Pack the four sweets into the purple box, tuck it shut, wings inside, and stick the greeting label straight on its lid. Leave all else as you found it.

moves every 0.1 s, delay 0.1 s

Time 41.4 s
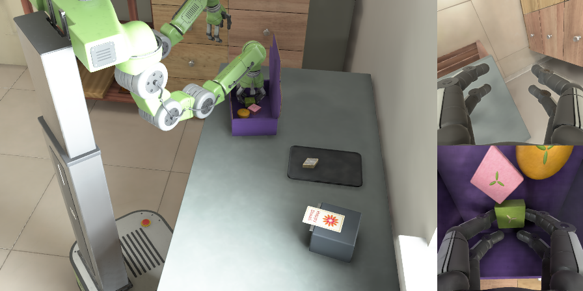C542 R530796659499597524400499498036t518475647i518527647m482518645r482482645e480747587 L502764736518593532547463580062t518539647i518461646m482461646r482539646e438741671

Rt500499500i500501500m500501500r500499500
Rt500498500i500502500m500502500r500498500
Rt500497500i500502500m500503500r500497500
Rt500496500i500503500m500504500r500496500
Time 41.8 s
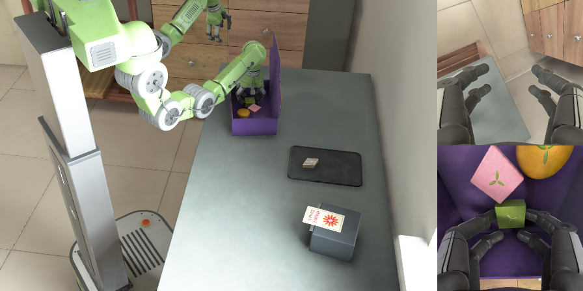C542 R530796660499597524400500498039t518474647i518529647m482519645r482481645e480747587 L502764736518593532547463580062t518539647i518461646m482461646r482539646e438741671

Rt500493500i500506500m500509501r500491501
Rt500493500i500507500m500509501r500491501
Ri500507500m500507501r500492501
Rt500497500m500504501r500496501
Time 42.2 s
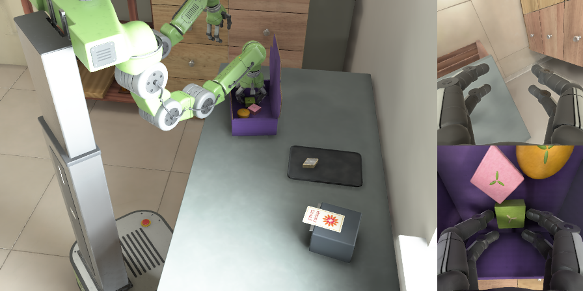C542 R530796660499597524400499497049t518468647i518533646m482528645r482472646e480747587 L502764736518593532547463580062t518539647i518461646m482461646r482539646e438741671

R499500498i500504500r500498501
Rt500499500i500501500
Rt500504499i500493499m500495499r500506499
Rt500505499i500492499m500494499r500507499
Rm500494499
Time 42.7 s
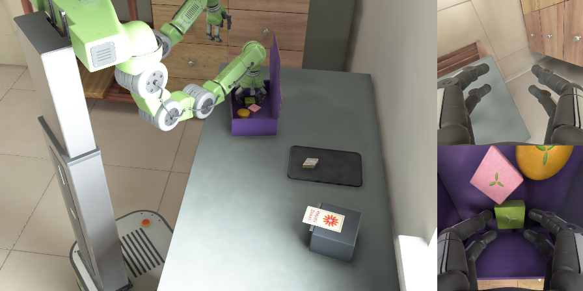C542 R530797659499597524400499497049t518468646i518533646m482528646r482472646e480747587 L502764736518593532547463580062t518539647i518461646m482461646r482539646e438741671

Rt500504500i500495500m500498500r500502500
Rt500498501i500502501m500506501r500494501
hold
R500499498t500496501
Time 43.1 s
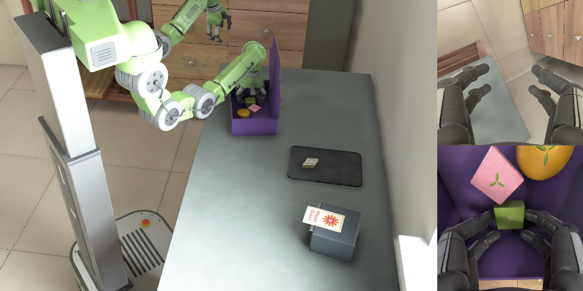C542 R530797659499597524400499497040t518472646i518528646m482526646r482474646e480747587 L502764736518593532547463580062t518539647i518461646m482461646r482539646e438741671

hold
Rt500497501i500502501
Ri500501500
R500499499t500502500i500498500m500498500r500503500
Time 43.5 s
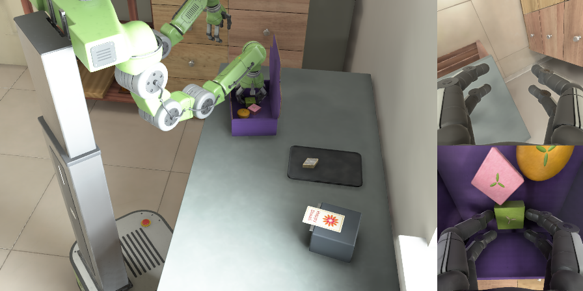C542 R531796659499597524400499497046t518469647i518531646m482531646r482469647e480747587 L502764736518593532547463580062t518539647i518461646m482461646r482539646e438741671

R499492499t500505500i500495500m500495500r500505500
R499483499t500506500r500505500
R499470498t500505500i500495500m500496500r500504500
R498460495500501500500t500503499i500496499m500496499r500505499
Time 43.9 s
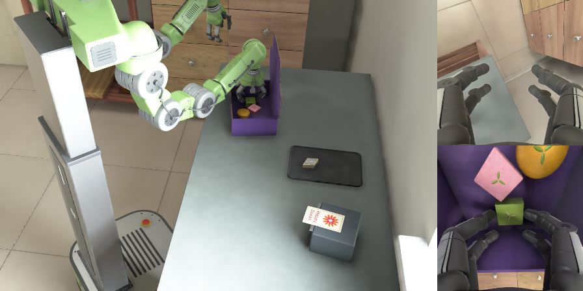C542 R530793659499597524400499498039t518472647i518528646m482527646r482473647e480746587 L502764736518593532547463580062t518539647i518461646m482461646r482539646e438741671

R496457485500504500500t500505498i500493498m500493498r500508498
R493461474499506500500t500502500i500499500m500499500r500501500
R489471460499509500500t500504499i500495499m500496499r500504499
R486481448499512500500t500498501i500503501m500503501r500496501
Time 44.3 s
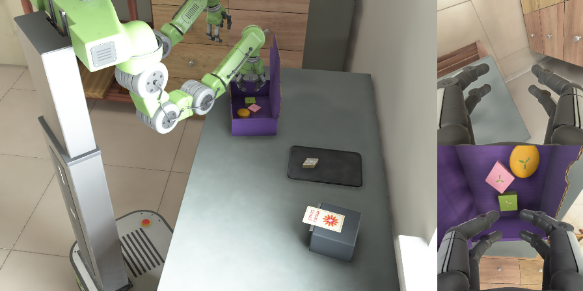C542 R529774651501597524400500504029t518477646i518522645m482522645r482479646e477742582 L502764736518593532547463580062t518539647i518461646m482461646r482539646e438741671

R486490440498515501500m500502501
R488494437498516501500
R494497437497516502500e478497465 Le501500501
R501499437496517503500e482492470 Le501501501
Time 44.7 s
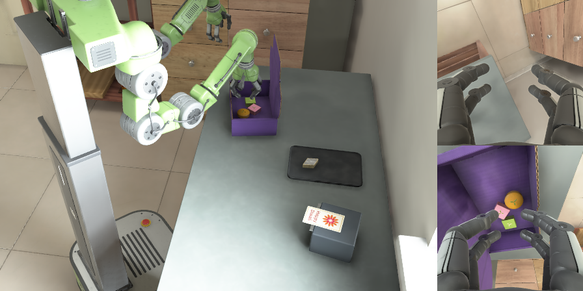C542 R524770629506597523403501524032t518476647i518524646m482524646r482476646e469745569 L502764736518593532547463580062t518539647i518461646m482461646r482539646e438741671

R508501437495518503500e489494476
R515504437495518504500
R522505439495517504500
R527505442495516504500
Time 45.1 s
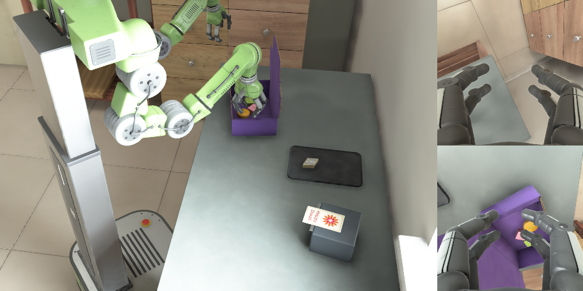C542 R527770602507598516412498548033t518475647i518525646m482524646r482476646e463743558 L502764736518593532547463580062t518539647i518461646m482461646r482539646e438740671

R534505448495515503500
R541507454495515503500
R548510461496515503500e538491498 Le501500500
R553513469496515502500e544491499
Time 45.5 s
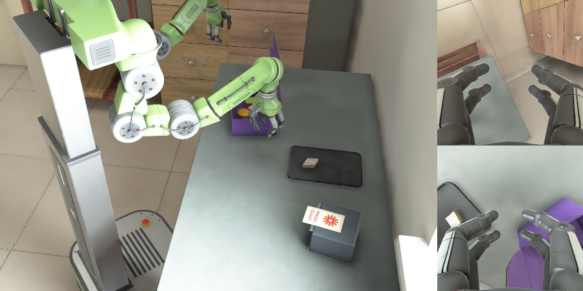C542 R545773577504600508428497569033t518475647i518525646m482524646r482476646e476739554 L502764736518593532547463580062t518539647i518461646m482461646r482539646e438741671

R556516475496517502500 Le500496500
R556518480496518502500
R549518484497515501500
R538518488498512500500
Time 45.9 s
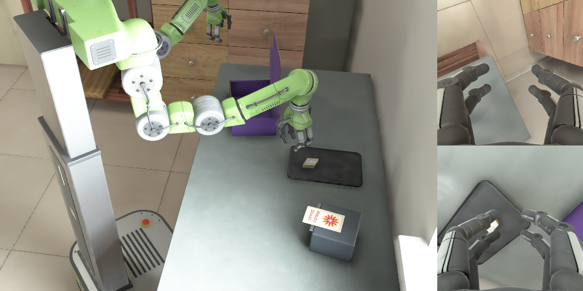C542 R566779568500600503444498583033t518475647i518525646m482524646r482476646e492736554 L502764736518593532547463580062t518539647i518461646m482461646r482539646e438740671

R525514492498509499500
R513510495499505499500
R504505498
hold
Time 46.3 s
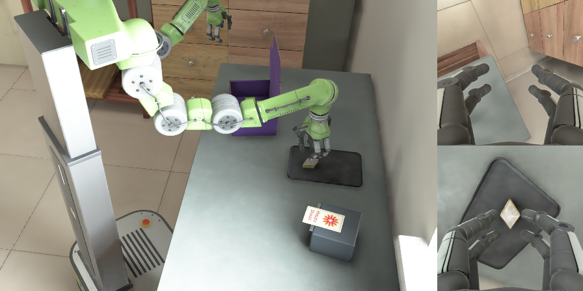C542 R578786564498600500456499590033t518475647i518525646m482524646r482476646e503735554 L502764736518593532547463580062t518539647i518461646m482461646r482539646e438740671

R499500500
hold
R499500500
R498503500
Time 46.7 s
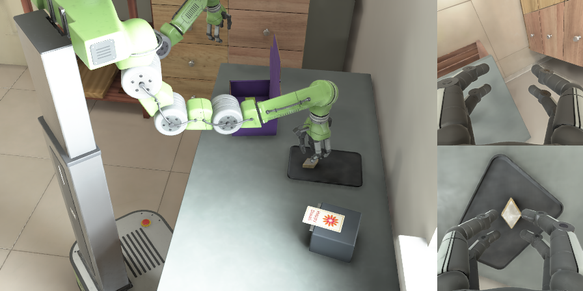C542 R579787564499600501456499590033t518475647i518525646m482524646r482476646e503736554 L502764736518593532547463580062t518539647i518461646m482461646r482539646e438740671

R498508500
R498513501
R498517501
R498517501
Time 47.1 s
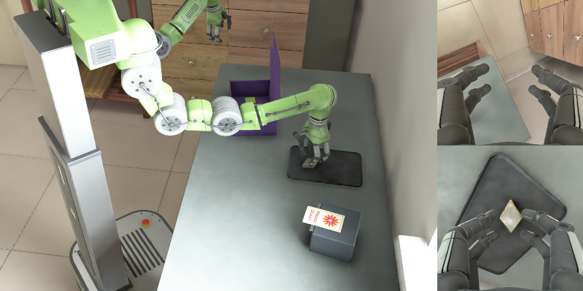C542 R579791565499600501456499590033t518475647i518525646m482524646r482476646e503737554 L502764736518593532547463580062t518539647i518461646m482461646r482539646e438740671

R498514500
R499509500
R499505500
hold
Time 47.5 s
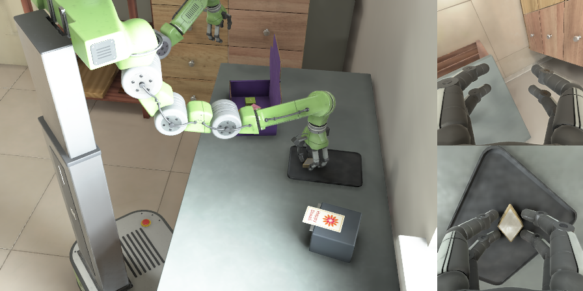C542 R579797565499600500456499590033t518475647i518525646m482524646r482476646e502740554 L502764736518593532547463580062t518539647i518461646m482461646r482539646e438740671

R498500500
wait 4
R498499500
hold
hold
Rr500500501
hold
Rt500503500i500498500m500498500r500502500
Rt500508500i500493500m500492500r500508500
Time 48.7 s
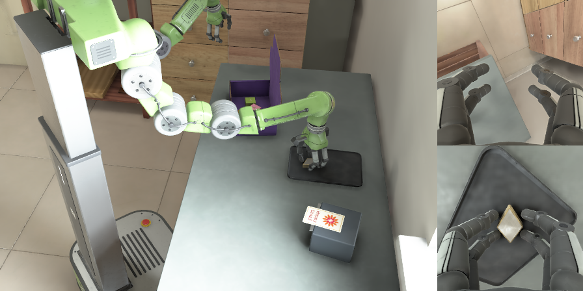C542 R578797565500600501456499590033t518475647i518525646m482524646r482476647e502741554 L502764736518593532547463580062t518539647i518461646m482461646r482539646e438740671

Rt500512500i500489500m500489500r500513500
Rt500507500i500489500m500489500r500511500
Rt500505500i500496500m500499500r500506500
Rt500503499i500497499m500495498r500505498
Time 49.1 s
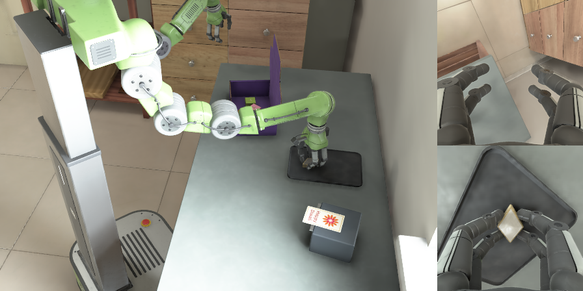C542 R578797565500600500456499590018t518484647i518518647m482518647r482483648e502741554 L502764736518593532547463580062t518539647i518461646m482461646r482539646e438740671

Rt500505497i500494497m500492496r500508496
hold
Rm500492497r500507497
Rm500493498
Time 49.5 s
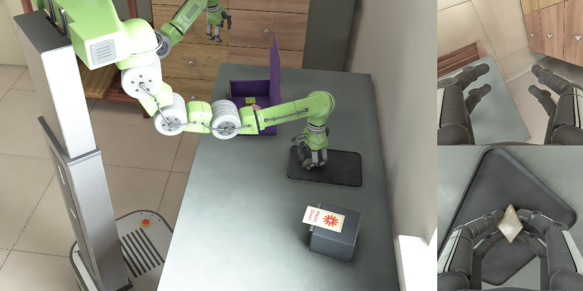C542 R578797565500600501456499590017t518484646i518517646m482517646r482484646e502741554 L502764736518593532547463580062t518539647i518461646m482461646r482539646e438740671

hold
R498498500
R498492500
R496485500
R489477501500498499500
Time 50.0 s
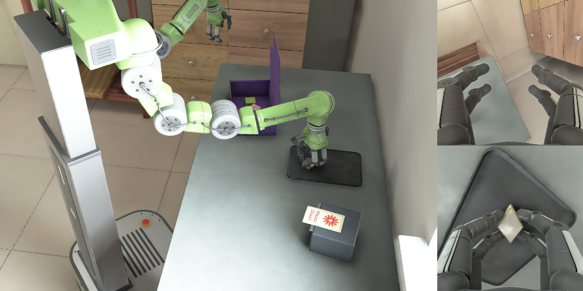C542 R578796565499600501456499590017t518484646i518517646m482517647r482484646e502741554 L502764736518593532547463580062t518539647i518461646m482461646r482539646e438740671

R478473503500495499500
R464472505500491499500
R452474507500488500500
R445480511500484500500
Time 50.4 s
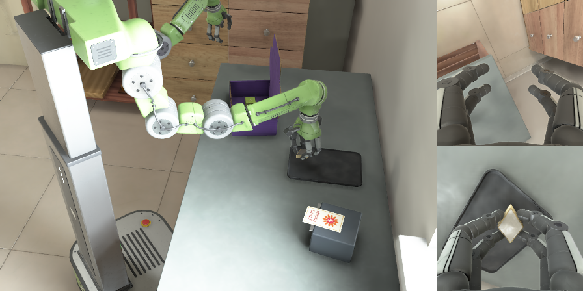C542 R569786566502600501450500586017t518484646i518517646m482517647r482484646e494740554 L502764736518593532547463580062t518539647i518461646m482461646r482539646e438740671

R442485517500480500500
R443489522500475501500
R447491527499472502500
R454492533499473502500e473498504
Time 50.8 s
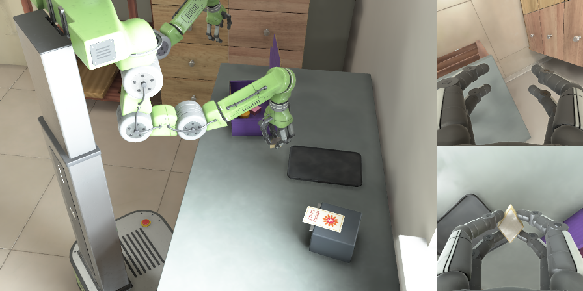C542 R542778575503600501423501564017t518484646i518517646m482517647r482484646e469740554 L502764736518593532547463580062t518539647i518461646m482461646r482539646e438740671

R461492538499475502500e484500507
R473490545499478502500
R485489551499482502500
R498492555500483502500
